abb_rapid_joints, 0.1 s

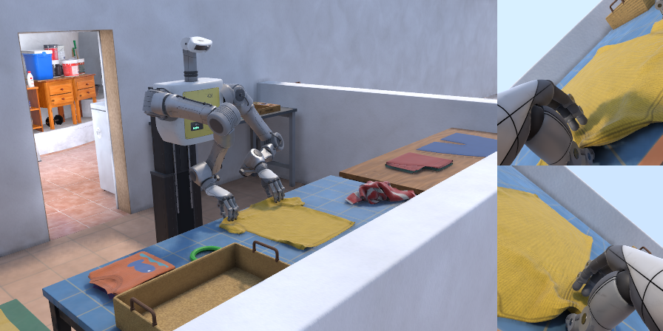R joints 91 13 -139 129 -163 95 -16, 428 -136 25, 26 0 -96, 96 3 26, 35, tips 14 25 134, 25 76 136, 6 76 135, -11 77 131. L joints 4 45 -65 127 -33 -64 69, 428 147 26, 34 0 -94, -91 26 -33, 35, tips 14 -25 134, 25 -77 135, 7 -76 135, -11 -77 131. Torso joints 782. Base. Camera 1850 -1432 810, -68 68 -28, 71 70 -3
T_ROB_R: MoveAbsJ [91.0,12.5,-139.0,129.4,-163.3,95.2,-16.4], vmax, fine, tool0;
T_ROB_R: g_MoveTo 35.1;
T_ROB_R: Set_thumb [14.3,24.9,134.3];
T_ROB_R: Set_index [25.1,75.9,135.7];
T_ROB_R: Set_middle [6.1,76.4,135.4];
T_ROB_R: Set_ring [-11.3,76.8,131.0];
T_ROB_L: MoveAbsJ [4.0,44.6,-65.3,127.3,-33.4,-64.1,69.1], vmax, fine, tool0;
T_ROB_L: g_MoveTo 35.0;
T_ROB_L: Set_thumb [14.4,-25.2,133.9];
T_ROB_L: Set_index [24.7,-76.6,135.2];
T_ROB_L: Set_middle [7.0,-76.3,134.9];
T_ROB_L: Set_ring [-11.4,-76.7,131.3];
Set_torso [781.8];
Set_base [0.0,0.0,0.0];

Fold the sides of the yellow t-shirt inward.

T_ROB_R: MoveAbsJ [91.3,12.6,-138.9,129.9,-163.2,95.6,-16.3], vmax, fine, tool0;
T_ROB_R: g_MoveTo 35.4;
T_ROB_R: Set_thumb [14.5,24.9,134.3];
T_ROB_R: Set_middle [6.0,76.5,135.4];
T_ROB_R: Set_ring [-11.4,76.9,131.0];
T_ROB_L: MoveAbsJ [4.0,44.7,-65.3,127.9,-33.3,-64.5,68.8], vmax, fine, tool0;
T_ROB_L: g_MoveTo 34.7;
T_ROB_L: Set_thumb [14.6,-25.3,134.0];
T_ROB_L: Set_index [24.6,-76.4,135.2];
T_ROB_L: Set_middle [7.0,-76.2,134.9];
Set_base [0.0,0.1,0.0];
